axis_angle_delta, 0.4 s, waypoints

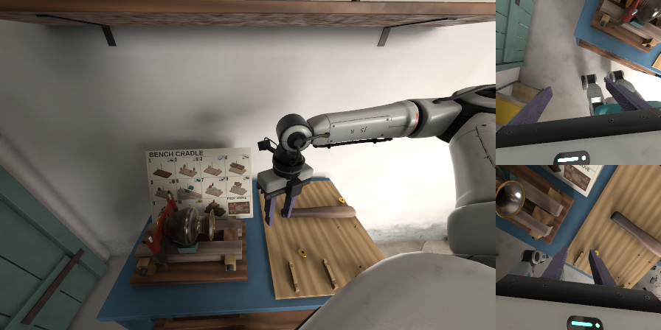R 351 -286 204, 1 1 -100, -12 -99 -1, 51. L 300 230 348, 0 0 -100, 0 -100 0, 128. Base. Head -33 35. Camera 144 -48 599, 69 -45 -58, -54 -84 0

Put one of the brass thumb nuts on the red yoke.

right position: -5.6 -6.6 -3.4; rotation: -0.07 0.02 1.00 6.2
left position: 0.0 0.0 0.0; rotation: 0.92 -0.39 -0.03 0.1
base: 0.0 0.0 0.0
